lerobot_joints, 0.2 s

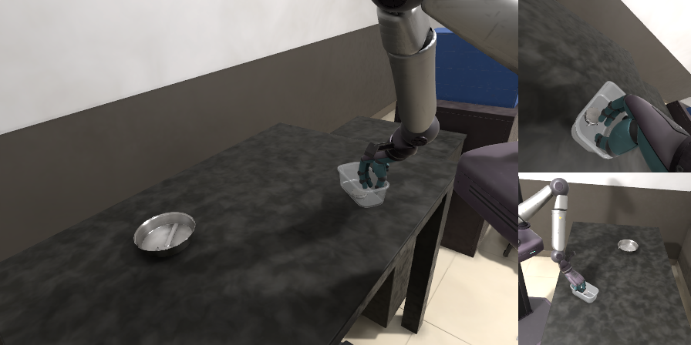R joints -72 61 -38 128 -16 -35 57, 395 218 40, 1 0 -100, 94 34 1, 21, tips 15 29 124, 24 65 125, 6 65 125, -10 40 66, -21 39 60. Torso joints 717. Camera -364 513 537, 88 1 -48, -4 -99 -9
{"j1.pos": -72.5, "j2.pos": 60.9, "j3.pos": -37.9, "j4.pos": 127.5, "j5.pos": -15.7, "j6.pos": -34.7, "j7.pos": 56.5, "grip.pos": 22, "thumb_x.pos": 15.3, "thumb_y.pos": 29.0, "thumb_z.pos": 123.7, "index_x.pos": 23.5, "index_y.pos": 65.2, "index_z.pos": 125.3, "middle_x.pos": 6.1, "middle_y.pos": 64.7, "middle_z.pos": 125.1, "ring_x.pos": -9.8, "ring_y.pos": 40.1, "ring_z.pos": 66.3, "little_x.pos": -20.9, "little_y.pos": 39.3, "little_z.pos": 59.5, "t1.pos": 717.1}

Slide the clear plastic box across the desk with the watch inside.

{"j1.pos": -73.0, "j2.pos": 61.1, "j3.pos": -37.9, "j4.pos": 129.0, "j5.pos": -15.0, "j6.pos": -35.9, "j7.pos": 56.2, "grip.pos": 22, "thumb_x.pos": 14.3, "thumb_y.pos": 28.1, "thumb_z.pos": 124.7, "index_x.pos": 23.5, "index_y.pos": 64.8, "index_z.pos": 125.3, "middle_x.pos": 6.3, "middle_y.pos": 64.0, "middle_z.pos": 124.6, "ring_x.pos": -10.7, "ring_y.pos": 40.2, "ring_z.pos": 65.9, "little_x.pos": -20.5, "little_y.pos": 39.3, "little_z.pos": 59.5, "t1.pos": 717.7}
